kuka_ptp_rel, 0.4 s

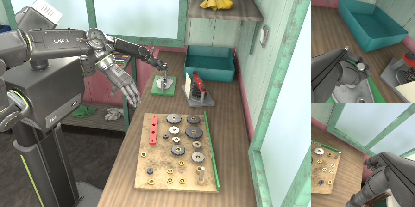R joints 152 18 -113 108 110 -70 82, 424 8 416, 0 0 -100, 100 0 0, 81, tips 13 -10 103, 18 89 104, 3 90 105, -11 90 102, -24 88 86. L joints 89 123 -117 74 140 -19 33, 219 773 111, 81 -17 -56, 2 -95 31, 0, tips 14 -42 102, 22 -41 102, 5 -38 52, -9 -36 47, -18 -35 43. Torso joints 748. Base. Camera 836 -567 883, -38 73 -57, 89 46 0

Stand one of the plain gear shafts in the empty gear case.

L: PTP_REL {A1 -9.76, A2 -2.37, A3 2.67, A4 1.71, A5 -2.17, A6 3.74, A7 4.77}
L: SET_thumb({thumb_x 2.4, thumb_y -0.7, thumb_z -1.2})
